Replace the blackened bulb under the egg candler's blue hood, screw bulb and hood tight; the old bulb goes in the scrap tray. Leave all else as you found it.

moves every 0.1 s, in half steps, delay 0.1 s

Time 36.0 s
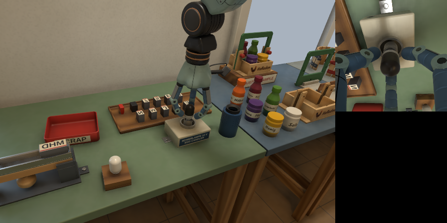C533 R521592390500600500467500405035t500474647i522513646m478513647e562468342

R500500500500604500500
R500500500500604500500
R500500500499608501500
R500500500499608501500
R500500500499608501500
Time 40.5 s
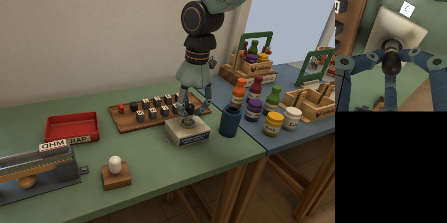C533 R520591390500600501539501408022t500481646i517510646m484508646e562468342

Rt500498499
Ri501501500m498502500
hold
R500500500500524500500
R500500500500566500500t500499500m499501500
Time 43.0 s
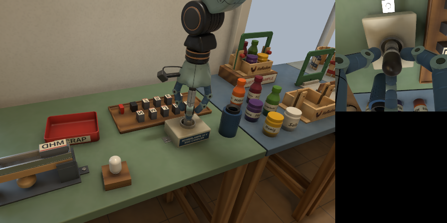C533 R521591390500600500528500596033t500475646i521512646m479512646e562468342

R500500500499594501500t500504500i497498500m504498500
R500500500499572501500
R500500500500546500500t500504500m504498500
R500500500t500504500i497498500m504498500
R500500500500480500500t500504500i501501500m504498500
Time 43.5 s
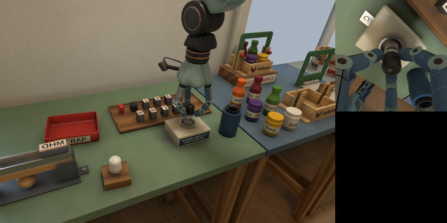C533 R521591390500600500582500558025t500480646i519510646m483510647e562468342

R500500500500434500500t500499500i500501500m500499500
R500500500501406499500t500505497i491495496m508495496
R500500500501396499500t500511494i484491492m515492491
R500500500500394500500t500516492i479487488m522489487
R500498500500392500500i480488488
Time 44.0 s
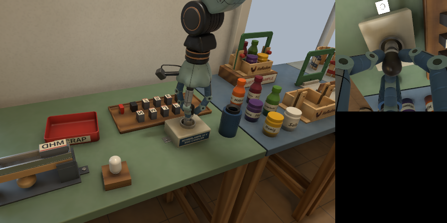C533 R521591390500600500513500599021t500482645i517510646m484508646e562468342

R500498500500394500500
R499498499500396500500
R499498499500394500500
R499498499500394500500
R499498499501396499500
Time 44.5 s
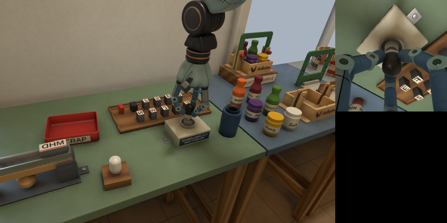C533 R521591390500600500424500565021t500482645i516510646m484508646e562468342

R499498499501394499500
R500498497500394500500
R500498497500396500500
R500498497501394499500
R500498497501394499500
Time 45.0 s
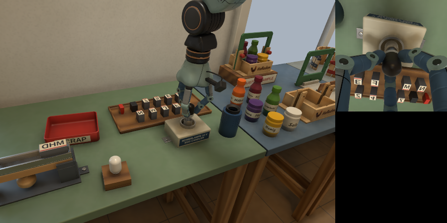C533 R521591390500600500402500482020t500482645i516510646m484508646e562468342

R500498497500392500500
R500498497500392500500
R500498497501394499500
R501498496501394499500
R501496496501394499500
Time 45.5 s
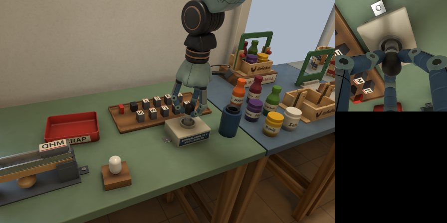C533 R520591390500600500463500407020t500482645i516510646m484507646e562468342

R503494497500394500500
R501492499500406500500
R501490499501426499500m522492488
R501490499501454499500
R501498499500480500500
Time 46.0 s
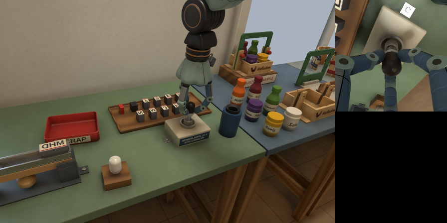C533 R520589390500600501543501410020t500482645i517510646m484508646e562467341

Rt500512495i483490491m518493490
Rt500509496i486492493m515494492
hold
R500496500
R500488500
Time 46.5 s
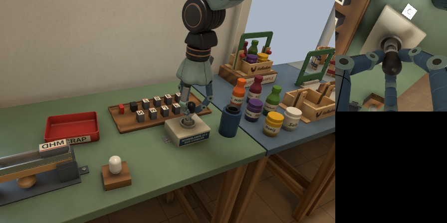C533 R521589390500600500547500412021t500482645i517510646m484508646e562467341

R499474499
R496460499499504501500
R487454499496516504500
R473456500495534509500
R455466500491554516500
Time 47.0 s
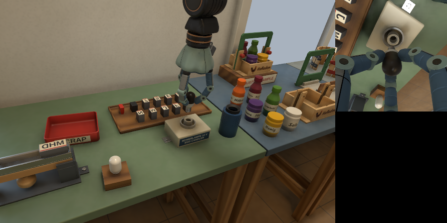C533 R517579390496600499535500406021t500482645i517510646m484508646e564463338

R438476498486574522500
R428486497482586524500t500510496i484492492m515493492
R420490496476590524500t500512495i482490490m517492491
R420492496472590526500t500514494i480489489m519491489
R419492498469590526500t500514493i479489488m520490488
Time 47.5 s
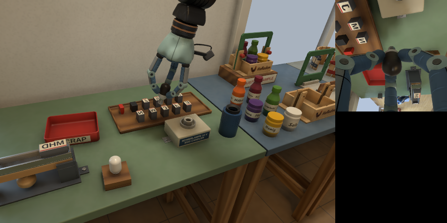C533 R497575389472596493460482410021t500482646i517510646m484508646e562465339

R419496498465592525500
R418502497462590522500
R418512497457588521500
R418524497456588520500
R419532495453588517500
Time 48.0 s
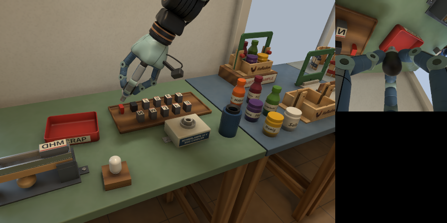C533 R474577388448585494417448481020t500482645i517510646m484508646e556472341

R419534495450586517500
R419536495449584519500
R418538497446582519500
R420536496447576517500
R429532496451566516500
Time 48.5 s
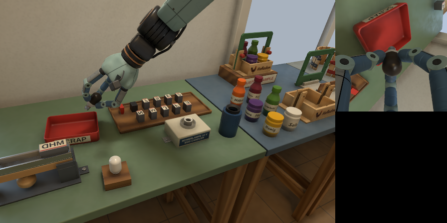C533 R454585387435576500440448560020t500482645i517510646m484508646e547482342

R446524495461550514500
R464516498472534510500
R480510498485520505500
Rt500511495i482490490m517492491
Rt500509496i485492492m514494493
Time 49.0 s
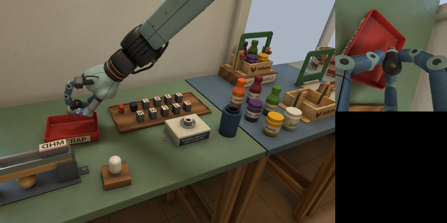C533 R443590386430571505470465589021t500482645i517510646m484508646e540491341

hold
hold
R496506502
R493514502
R489528504499498501500
R485538505
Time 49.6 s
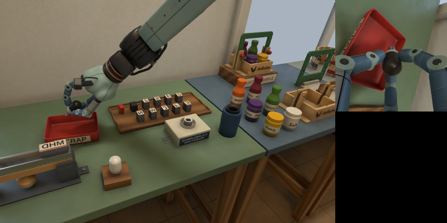C533 R442592387430571504470465589021t500482646i517510646m484508646e539494342

R482542505
R483540504501500501500
R489532504
R495522503500500500500t500507497i488494494m511495495
R499516501t500502499i496498498m504498498
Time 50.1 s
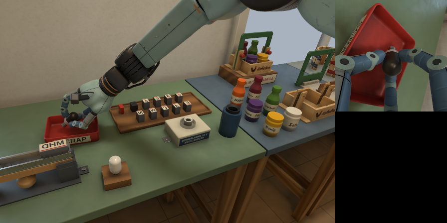C533 R438601388429570504470464588021t500482646i517510646m484508646e536503343

R500508500t500499500i501500500m499501500
Rt500497500i503501500m497502500
Rt500495500i504502500m496502500
R500500500t500491500i507504500m492505500
Ri505503500m494504500
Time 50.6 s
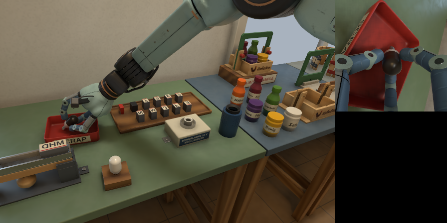C533 R438603388429570504469465588028t500479646i520511646m481510646e536505343

Rm496503500
hold
hold
R503492500
R506482500
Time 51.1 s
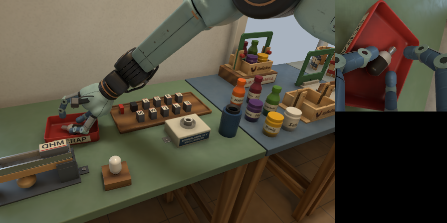C533 R438603388429570504470465588041t500471646i525514646m475514646e536504343

R511464499
R517450496501498499500
R523442489507488495500
R530444478514476493500t500493500i506504500m494504500
R536452465521460489500
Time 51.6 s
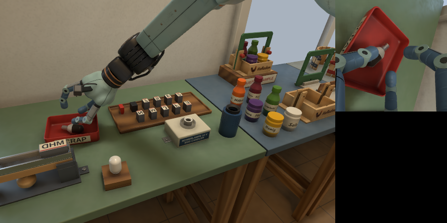C533 R442593387430571503466463586041t500471646i525514646m475514646e539495342

R542460452526442483500
R546470445530430478500
R549474439534422477500
R548482436534420474500
R544492438531422471500
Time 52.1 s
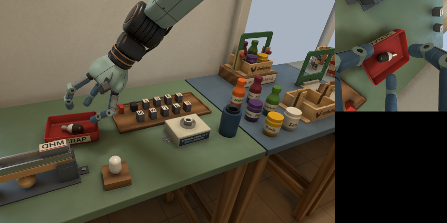C533 R454583373444582488423454544055t500464646i531518646m469518646e544480338

R543504439531422471500
R543514439532422470500
R542520441532424470500
R540524439531424471500
R538522445527430473500
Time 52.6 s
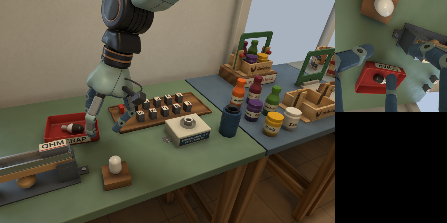C533 R467584357478597486408475469055t500464646i531518646m469518646e542474329

R530518454523440477500
R521514468517458483500
R514510481509474490500
R506504490504486496500
hold
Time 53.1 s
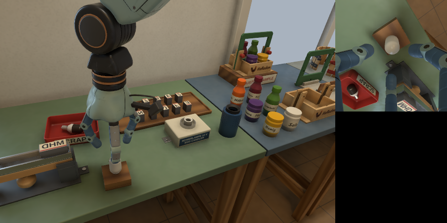C533 R475589347499600500433499426055t500464646i531518646m469518646e538472321

R500500500
hold
R500502500500498500500t500504500i496497500m504498500
R500506500500486500500
R500510500500468500500m504498500
R499518501501442499500t500504500i496498500m504498500
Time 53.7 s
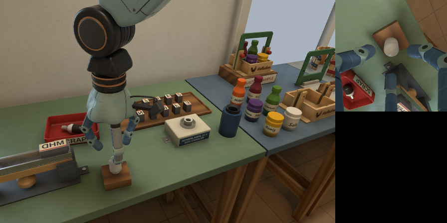C533 R475590346500600500437500422049t500467646i528516646m472517646e538472321

R499526501501420499500t500501500i500500501m500499500
R499530499500412500500t500503499i494497498m506497498
R500534500500416500500t500502501i499499500m501499500
R500534500500438500500t500505499i492496497m507496498
R500530500500464500500t500511496i486492494m514492494
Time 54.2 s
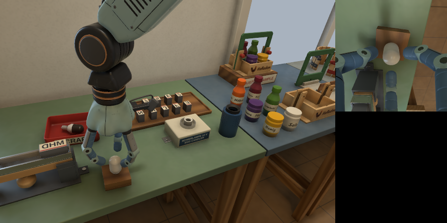C533 R475598346500600500506500400039t500472646i524514646m476514646e534477322

R499522501501484501500t500499501i502501501m498501501
R499514501501494501500t500500502i501501503m499500503
R500508500t500498501i502501502m498501502
Rt500509497i489494496m511494496
Rt500504501i497498501m503498501
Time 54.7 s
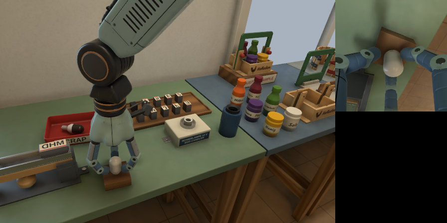C533 R474602347500600500518500402031t500475646i520512646m480511646e533479323

Rm501499502
Rt500502499i497498498m504498498
Rt500509495i487492492m513493492
Rt500514492i481489488m519489488
Rm517490489
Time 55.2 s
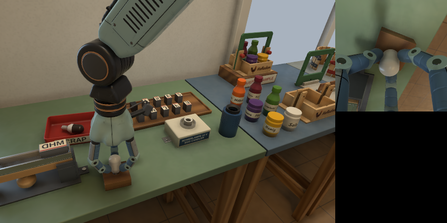C533 R474602347500600500518500402022t500479646i516509645m485509645e533479323

Ri483491490m516491490
Rt500512494
hold
hold
R500492500
R500484500500498500500
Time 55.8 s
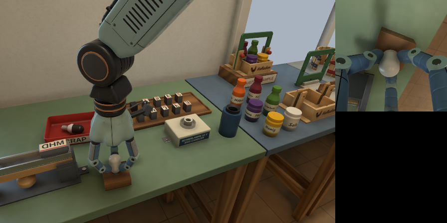C533 R474602347500600500518500402021t500480645i515509645m485509644e534479323

R503470500500496500500
R506458502500494500500
R513448512500492500500
R526448525499492499500
R542456540499490499500
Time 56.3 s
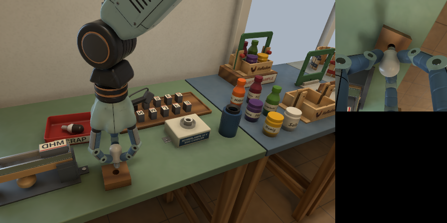C533 R477592348500600500523500403021t500480645i515509645m485509644e539472323

R557464553500490500500
R568470562500490500500
R571474568500490500500
R572482569501488499500
R568492565501488499500
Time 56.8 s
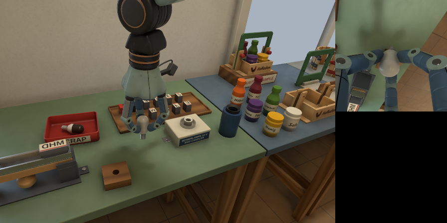C533 R491583362499600500531500405021t500480645i515509645m485509644e549465327

R566500564501490499500
R566508561499490499500
R563512558500488500500
R560514559501488499500
R554512551501490499500
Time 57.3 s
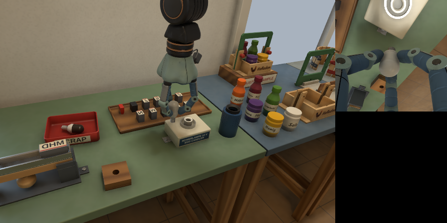C533 R510584379499600499541500409021t500480645i515509645m485509644e559464335

R547512544501490499500
R533508529
R519504517500496500500
R509502508
R503502503501500499500
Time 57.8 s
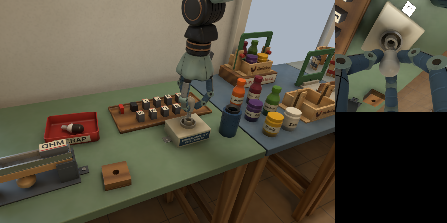C533 R521586390500600499548500413021t500480645i515509645m485509644e563466340

hold
hold
R499502501
R499504501
R497510500
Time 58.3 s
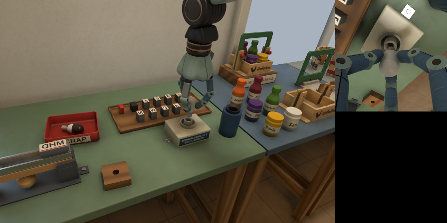C533 R521587390500600500548500412021t500480645i515509645m485509644e563466341

R497516500
R500520500
R503518500
R501514499
R500510500499502501500
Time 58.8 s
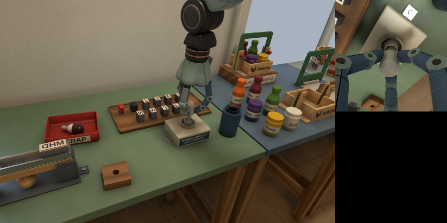C533 R521591390500600500548500412021t500480645i515509645m485509644e562469342

R500504500499522501500
R500504500500546500500
R500504500500572500500
R500504500500594500500
R500504500500604500500
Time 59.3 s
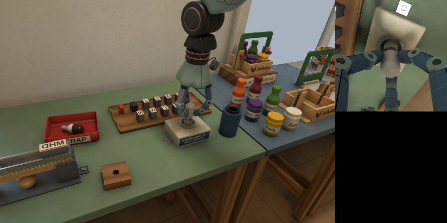C533 R521592390500600500518500402021t500480644i515510645m485509644e562468342

R500504500499604501500
R500504500499604501500
R500504500497606500500
R500504500497606500500
R500504500499606501500
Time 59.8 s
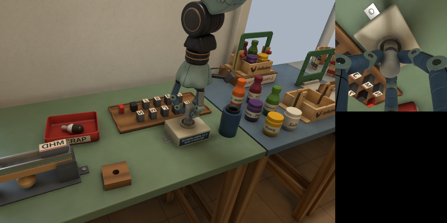C533 R520592390500600500423500437021t500480644i515510644m485509645e562469342

R500504500500602500500
R500504500497604500500
R500504500499604501500
R500504500499604501500
R500504500499606501500
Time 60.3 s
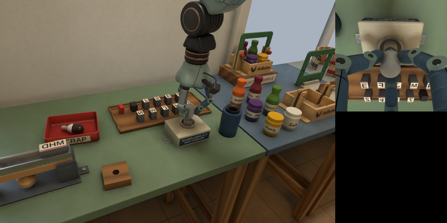C533 R520592390500600500402500517021t500480644i515510644m485509644e561469342

R500504500499606501500
R500504500500604500500
R500504500500604500500
R500504500499606501500
R500504500499606501500
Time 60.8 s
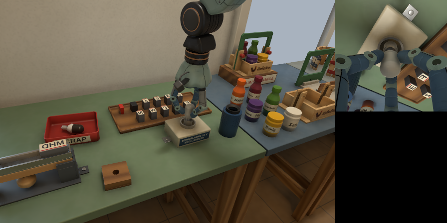C533 R520592390500600500459500591021t500480644i515510644m485509645e561469342

R500504500500606500500
R499504499500606500500
R499504499501606501500
R500504500501604501500
R500504500500604500500
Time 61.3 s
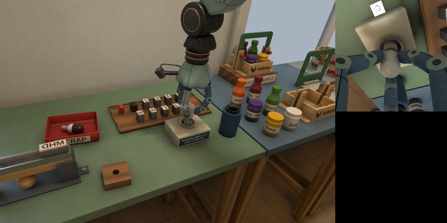C533 R521592390500600500561500579021t500481644i515510645m485509644e562469342

R500504500499604501500
R500504500500606500500
R500504500500606500500t500510496i483489490m517490490
R499504499500604500500
R500504500500600500500
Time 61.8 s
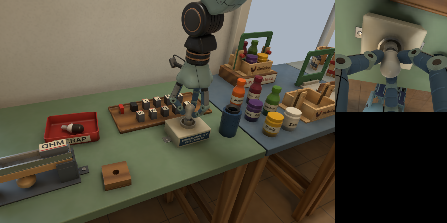C533 R521592390500600500600500504021t500480644i515510644m485509644e562469342

R499504501500584500500
R499504501500560500500
R499504501500534500500
hold
hold
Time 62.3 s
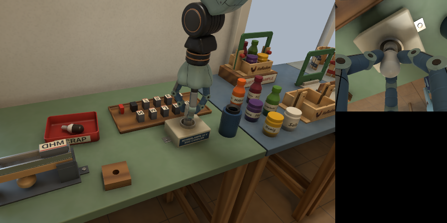C533 R521592390500600500582500442021t500480644i515509644m485509644e562469342

R499502501500502500500t500508497i487492493m513492493
R499500501t500503499i495497498m505497498
R499500501500502500500t500499500i501500500m499500500
R499500501500496500500t500498500i501501500m499501500
R497502500500458500500t500499500
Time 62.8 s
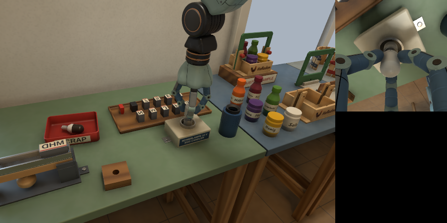C533 R521592390500600500580500441023t500479645i516510645m484510645e562469342

R497502500501416499500
R499500501501398499500t500502500
R500500500500394500500i499498499
R500500500500392500500m501499499
R500500500501392499500i499497499
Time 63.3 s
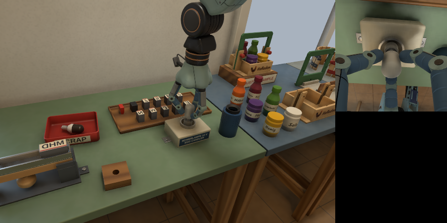C533 R520592390500600500600500507025t500480645i517512645m482510645e562469342

R500500500501394499500
R500500500500394500500i499497499m502500499
R500500500500394500500t500500499
R500500500501394499500
R499500499501396499500t500501499
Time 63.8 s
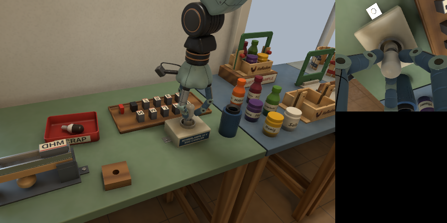C533 R520592390499600500547500588025t500479645i517511645m482510645e562469342

R499500499499396499500m502499500
R500500500499396499500
R500500500500394500500t500495502i502500501m498501501
R500500500500396500500t500495503i505501502m497503502
R500500500501396499500i505502502m496503502
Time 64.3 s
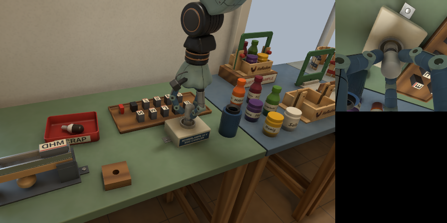C533 R520592390500600500444500583027t500477645i518510645m481510645e561469342

R500500500501396499500t500499501i503502501
R500500500500394500500m499500500
R500500500500394500500
R500500500500394500500
R500500500500394500500
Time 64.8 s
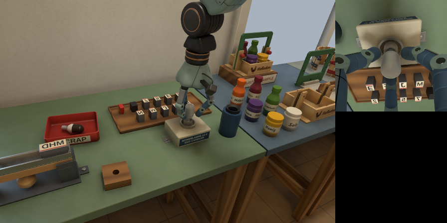C533 R520592390500600500400500510034t500475647i522512647m479512647e561469342

R500502500501400499500t500505500i495498500m505498500
R500500500501418499500
R500500500500440500500t500505500i495498500m505497500
R500500500500468500500t500505500i495497500m505497500
R500500500500498500500t500501500i499499500m501499500
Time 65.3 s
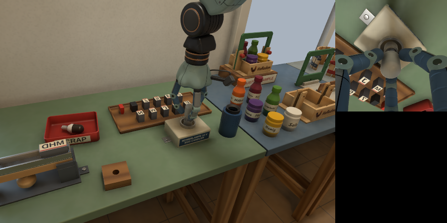C533 R520592390500600500426500433025t500479647i518511647m483510647e561469342

R500500500500542500500t500507496i492494495m509495495
R500502500500582500500t500513493i484490490m517490490
R500502500500602500500t500518491i478488486m522487486
R500500500499606501500
R500500500499606501500i479489488m520487487
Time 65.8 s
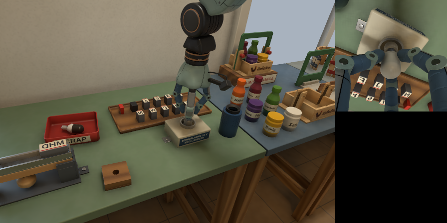C533 R520592390500600500403500474021t500481646i516509646m485510646e561469342

R500500500500604500500
R500500500500606500500t500516492
R500500500499606501500
R500500500499606501500
R500500500500606500500
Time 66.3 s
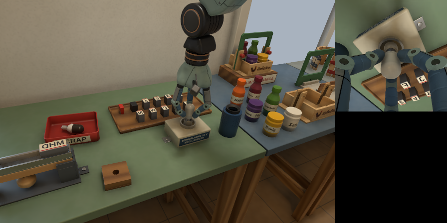C533 R520592390500600500425500566021t500481646i516509646m485510646e561469343

R499500499500604500500
R499500499500606500500
R500500500499606501500
R500500500500604503500
R500498500500606500500
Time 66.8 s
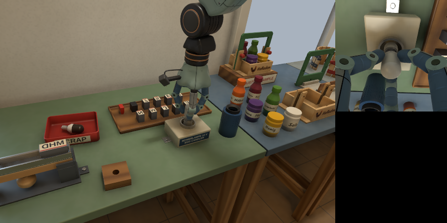C533 R520593390500600500514500599021t500481646i516510646m485510646e561469343

R499498499500604500500
R499500499500606500500
R500500500500604500500
R500500500500604500500
R499500499501604501500
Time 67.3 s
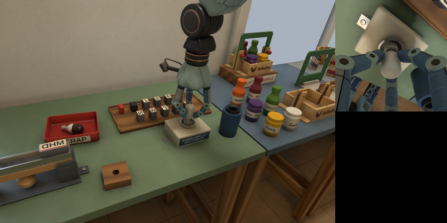C533 R521593390500600500591500542021t500481646i516510646m485510646e561469343

R499500499500606503500
R500500500499602501500t500512494i484491491m515489491
R499498501500584500500t500504499i494497498m505496498
R499498501500560500500t500499500i501501500m499501500
R500500500500532500500t500497500i503501500m498501500
